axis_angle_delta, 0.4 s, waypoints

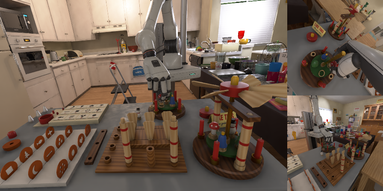R 506 -259 108, -14 2 -99, 98 10 -14, 24, tips 21 43 177, 33 88 178, 9 88 179, -15 61 79, -31 60 72. Base. Camera 1154 -481 371, -92 19 -35, 23 97 -8

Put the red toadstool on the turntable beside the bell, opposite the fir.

position: 0.0 -0.1 -1.0; rotation: 0.82 -0.50 -0.28 0.1; gripper: 0.9; thumb: 0.0 0.9 -0.2; index: -0.1 -0.4 -0.1; middle: 0.0 -0.6 -0.2; ring: 0.0 0.0 -0.1; little: 0.1 -0.1 0.0
base: 0.0 0.0 0.0
